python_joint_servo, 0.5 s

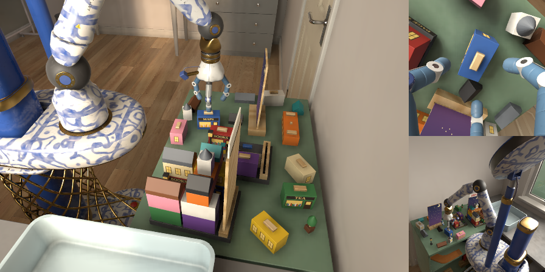R joints -14 23 7 116 -4 42 -64, 441 137 108, 0 0 -100, 5 100 0, 76, tips 0 -46 147, 39 23 146, -40 23 146. Torso joints 481. Base. Camera 490 -688 649, -7 76 -65, 100 8 -1
arm.servo_j([-0.244, 0.400, 0.122, 2.018, -0.074, 0.731, -1.111])
arm.gripper.move(0.076)
arm.move_thumb(0.000, -0.046, 0.147)
arm.move_index(0.039, 0.023, 0.146)
arm.move_middle(-0.040, 0.023, 0.146)
torso.move(0.481)
base.move(0.000, 0.000, 0.000)

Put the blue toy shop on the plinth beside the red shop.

arm.servo_j([-0.253, 0.444, 0.138, 2.036, -0.103, 0.671, -1.157])
arm.move_index(0.040, 0.023, 0.146)
